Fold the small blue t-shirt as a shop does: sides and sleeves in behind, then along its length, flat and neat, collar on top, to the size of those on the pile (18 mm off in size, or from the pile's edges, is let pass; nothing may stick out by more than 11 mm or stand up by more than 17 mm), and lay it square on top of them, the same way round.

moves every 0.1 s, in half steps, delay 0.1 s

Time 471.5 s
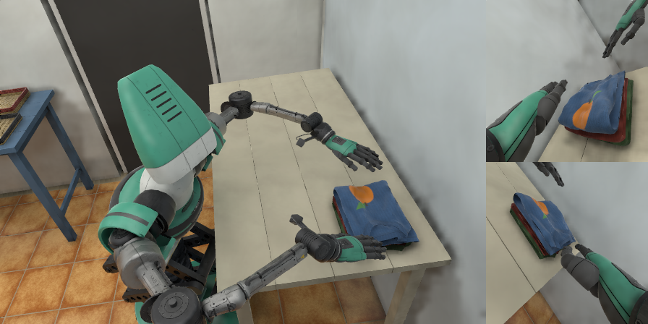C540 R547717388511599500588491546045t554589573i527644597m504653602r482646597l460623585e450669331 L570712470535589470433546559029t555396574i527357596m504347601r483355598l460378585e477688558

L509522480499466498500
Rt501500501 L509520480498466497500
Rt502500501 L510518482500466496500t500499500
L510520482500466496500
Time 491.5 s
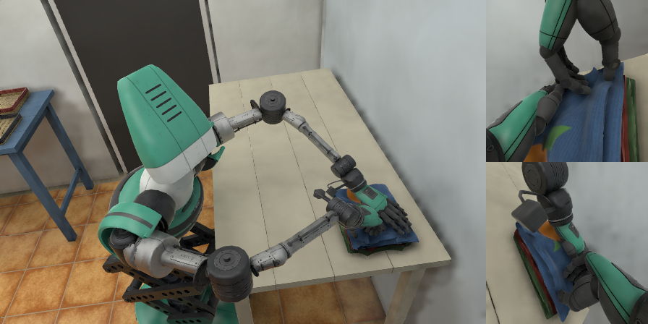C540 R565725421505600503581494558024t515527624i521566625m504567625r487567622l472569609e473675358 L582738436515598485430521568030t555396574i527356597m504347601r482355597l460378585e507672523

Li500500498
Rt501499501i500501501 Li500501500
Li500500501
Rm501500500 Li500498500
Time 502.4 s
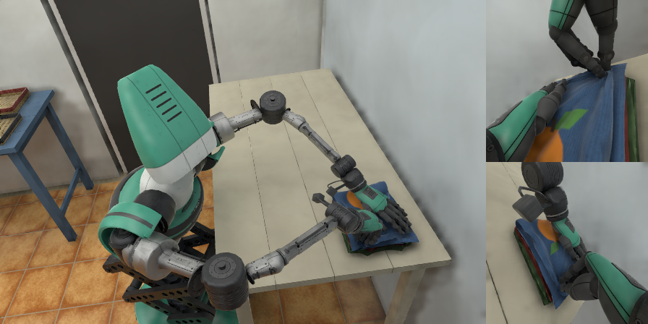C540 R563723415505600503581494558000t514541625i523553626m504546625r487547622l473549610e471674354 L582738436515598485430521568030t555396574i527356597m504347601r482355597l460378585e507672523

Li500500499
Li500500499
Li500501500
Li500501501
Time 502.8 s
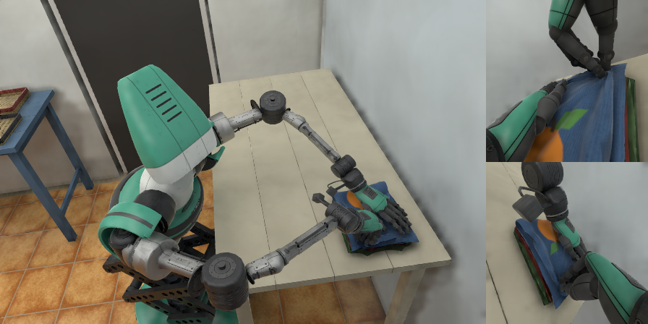C540 R563723415505600503581494558000t514541625i523553626m504546625r487547622l473549610e471674354 L582738436515598485430521568030t555396574i527356596m504347601r482355597l460378585e507672523

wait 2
R501500495 Li500501502
R502502492
R502504492
R501504495e500496500
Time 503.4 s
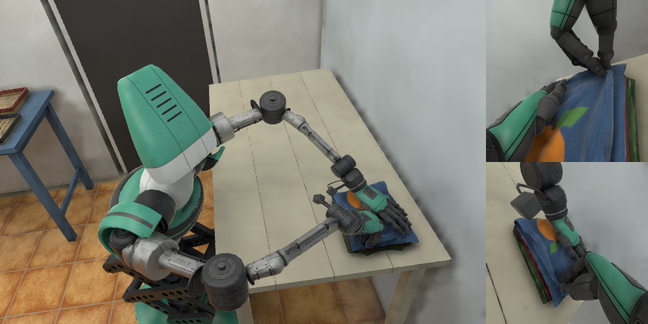C540 R563724414505600503581494558000t514541625i523553626m504546625r487547622l473549610e471675353 L582738436515598485430521568030t555396574i527356597m504347601r482355597l460378585e507672523

R501506495
R501508497
Li499501501
hold
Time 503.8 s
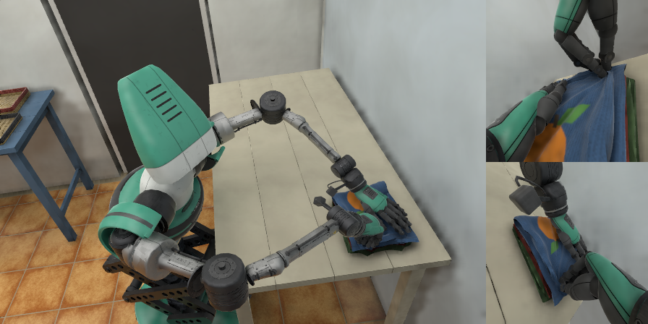C540 R564725414505600503581494558000t514541625i523553626m504546625r487547622l473549610e471675353 L582738436515598485430521568030t555396574i527357597m504347601r482355597l460378585e507672523

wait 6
Rt502511496i498492497m500502499r500504500l499504500 Li500501500
Rt501498498i499503499m500511500r499514501l497512501 Li501500500
Rt501487500i499511499m500515501r500516500l500518500
Rt501485500i499512499m500512501r501510500l500515500
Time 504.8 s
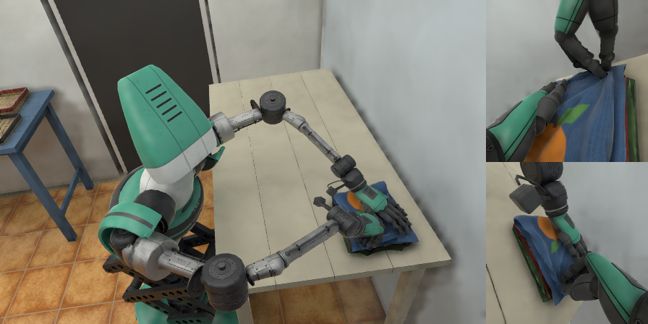C540 R564725414505600503581494558000t514542624i522554627m504550624r487552622l471553610e471675353 L582738436515598485430521568030t555396574i527357597m504347601r482355597l460378585e507672523

Ri499512499m500510500r501508499l501507499 Li500501501
Rt500496500i499506500l501503499 Li499501501
Ri500502500r500503500
Ri500499500
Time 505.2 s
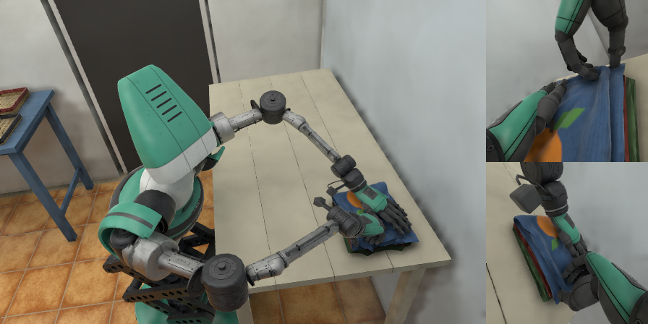C540 R564725413505600503581494558023t515528624i521567625m504565625r488566621l472567609e471675353 L582738436515598485430521568030t555396574i527357597m504347601r482355597l460378585e507672523

hold
Ri500499500
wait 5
R498498501
R498486501
R499470498 Li500500501
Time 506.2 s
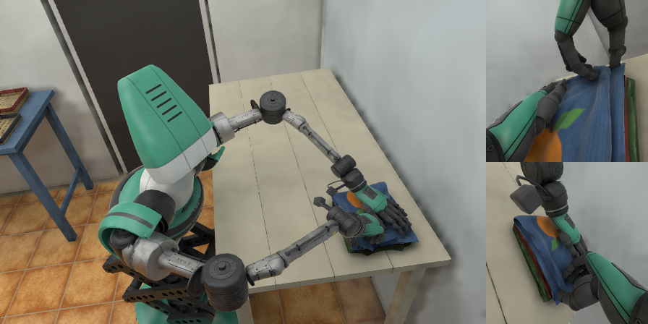C540 R564725414505600503581494558023t515528624i521566625m504565625r488566622l473568609e471675353 L582738436515598485430521568030t555396574i526357597m504347601r482355597l460378585e507672523

R498458492502502499500
R495456489503502498500
R492464484505502492500 Li501500499
R489476478509500488500 L500498500i501499498
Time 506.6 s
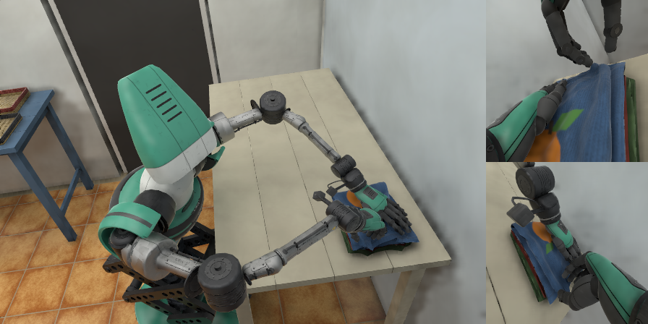C540 R563717412506600505581492558023t515528624i521566625m504565625r488566622l473568609e470672352 L582738436515598485430521568030t555396574i527356597m504347601r482355597l460378585e507672523

R486484473511502487500 L502484499502502499500
R485488467511502487500e465500454 L503466501502504499500i500499498e497486499
R483488464509502485500 L504450500502506499500e497484502
R479490459509502485500 L505442501502508499500e497484502
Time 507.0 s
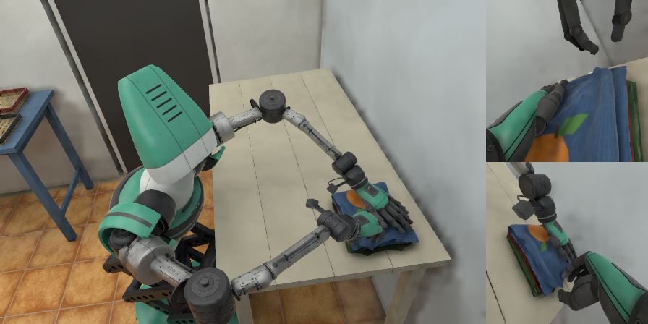C540 R561713406516598511581480556023t515528624i521566625m504566625r488566622l473568609e464672343 L583733436515598486432521570029t555396574i527358599m504347602r482355597l460378585e507671523

R477496455509502488500 L507440500502508499500
R477498451509502488500 L507440500502508499500
R479498459508502490500 L504446500502506499500
R486498469507500493500 L505454501502506499500
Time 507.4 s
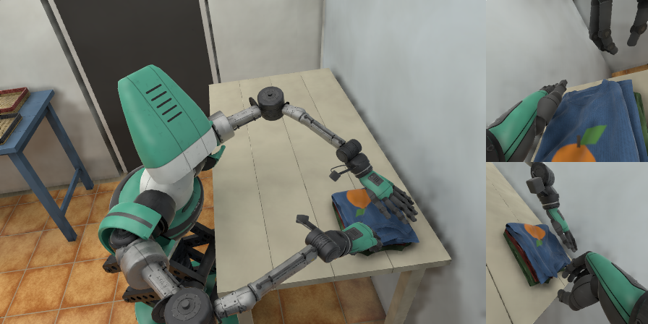C540 R557712397526595517579469553023t515528624i521566625m504566625r488566622l473568609e454674333 L584721436515598486436520574029t555396574i527359600m504347602r482355597l460378585e506668523

R492500484 L503472501
hold
L500498500
hold
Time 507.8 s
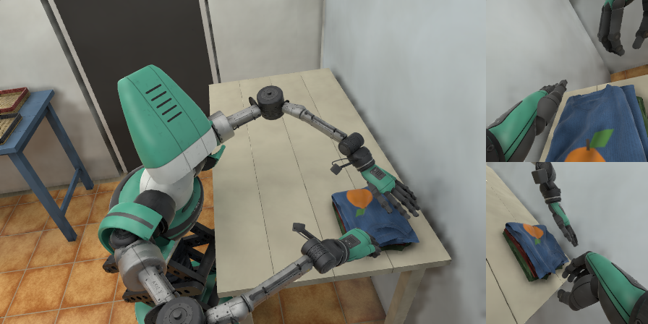C540 R555712394528594519578466552023t515528624i521566625m504566625r488566622l473568609e450677330 L585717436515598486438520576029t555396574i527359600m504347602r482355597l460378585e506667523

hold
R498498501499500498500
Lt502501501i500501500
Lt517516510i498508508m500505506r501502502
Lt522544528i496520516m500517514r502510510l502502503
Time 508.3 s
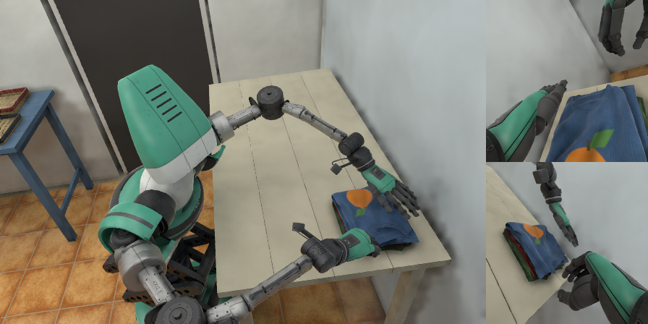C540 R555712394529594519578465552023t515528624i521566625m504566625r488566622l473568609e450676330 L585717436515598486438520575028t556396574i527359601m504347602r482355597l460378585e506667523

Lt503573543i495528519m500531520r504520517l504505507
Lt462589541i497520512m500534515r504526518l508512513
Lt442575522i498513506m500528509r503528514l509514513
Lt457543506r502518507l506509508
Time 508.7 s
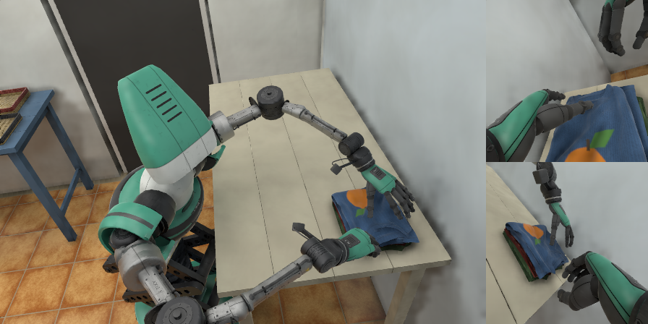C540 R555712394529594519578465552023t515528624i521566625m504566625r488566622l473568609e450676330 L585717436515598486438520575069t564467618i522389622m504377622r486374614l465383592e506667523

Lt480520497m500507501r501509503l503505504
Lt493508498l502504503
Lt493504498m500501500r500501501
Lt495501499l501502501
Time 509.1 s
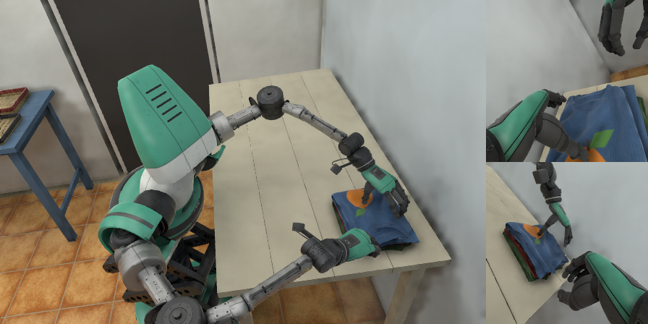C540 R555712394529594519578465552023t515528624i521566625m504566625r488566622l473568609e450676330 L585717436515598486438520575096t520511624i521394624m504393625r488392621l471394601e506667523

hold
hold
hold
R498500497 L502498499500498500500t500491502i500509501m500506500r500505500l500505502
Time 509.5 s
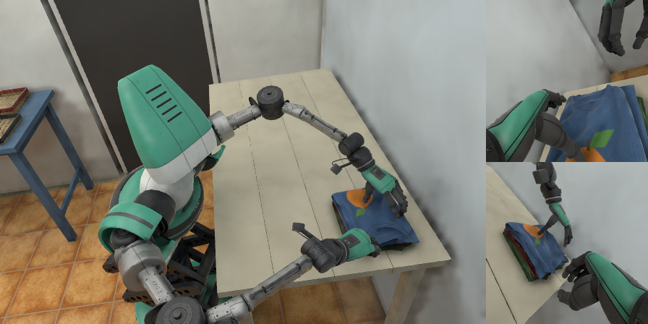C540 R555712394529594519578465552023t515528624i521566625m504566625r488566622l473568609e450676330 L585717436515598486438520575096t515512623i521394624m504393625r488393622l472399604e506667523

R494502494502498499500 L506498494500496500500t500486502i500514501m500512500r500511500l500509504
R490502492 L510498489501492502500t500486501i500514500m500513500r500511500l500512504
R488504491502498496500 L513500487502488503500i500512500m500513500r500511500l500512502
R487504489502496496500 L517500485502486503500i500513500m500513500r500512500l500510500
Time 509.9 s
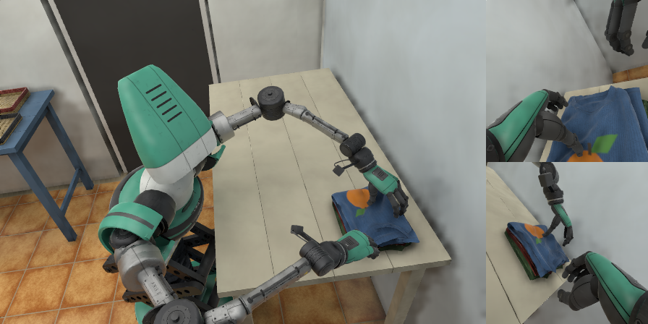C540 R554713393530593520577464553023t515528624i521566625m504566625r488566622l473568609e448678328 L587716434514598488433519572073t515497626i521411625m504408625r488406622l473415610e507666520

R487504489502496496500 L518500484503484505500i500513500m500512500r500512500l499507499
R487504489503496498500 L517498482503484505500t499499498i500512500m500512500r500512500l499508499
R487506489502496499500 L516498483503482505500t499493499i500512500m500512500r500512500l500511500e508484460
R487504489501496497500 L516500483503482505500t500487500i500511500m500512500r500512500l500505500e505486462
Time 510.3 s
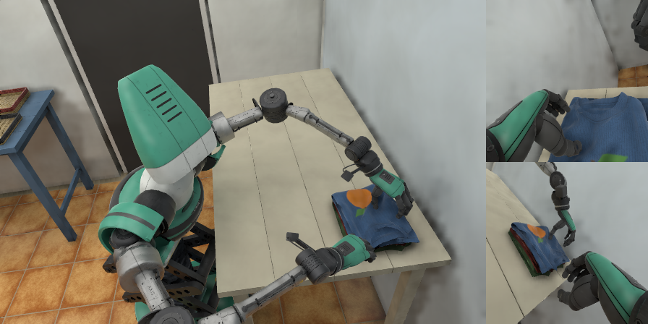C540 R551714391531592523575462554023t515528624i521566625m504566625r488566622l473568609e445679327 L590717431512599491426515565057t515495624i521425625m504422625r488419622l472425609e509665514

R488502491502496496500 L515500486502482503500t500487500i500504500m500510500r500512500l500505500e504488465
R489502493 L513498487502482503500t500488500i500503500m500505500r500506500l500502500
R491504494502498499500 L512498488503482505500t500489500m500503500r500504500
L512500488503482505500t500498500i500503500
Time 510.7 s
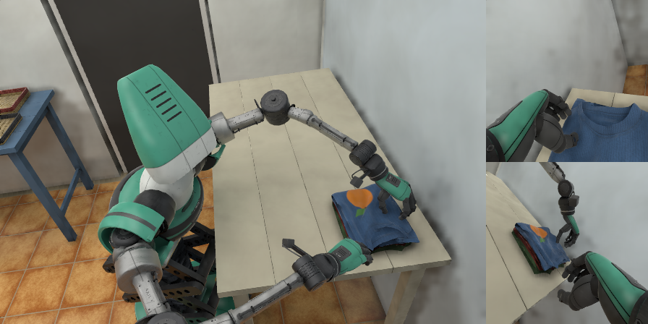C540 R549714389532591524573460555023t515528624i521566625m504566625r488566622l473568609e442681325 L593717429509599494417511555032t515480624i520433625m504433625r488432622l472431609e510662507

L513502490503484505500t501489498i500508498m500504499
L509502492502486503500t500497500i501500500m499500500
L506504491501490502500t500493499i500502500m500501500
Lt501487497i500505499m500503499
